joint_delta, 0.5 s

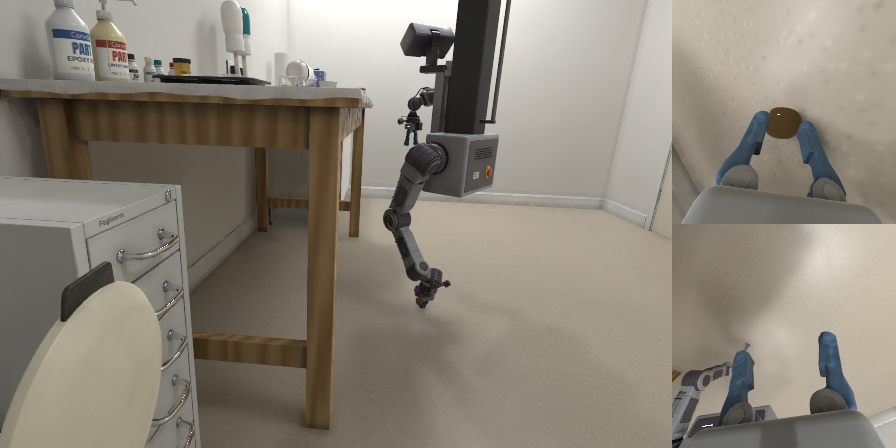R joints 155 -13 -44 89 -72 -62 31, 380 -280 613, 0 0 -100, 0 -100 0, 72. L joints 31 -10 -11 75 -48 69 18, 62 85 27, 43 -42 -80, -57 56 -60, 31. Torso joints 12. Base. Camera -626 1457 765, 62 -74 -28, -76 -65 3

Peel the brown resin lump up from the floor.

R502501501499499498502500 L332497300249374608537491 T499 B500500500
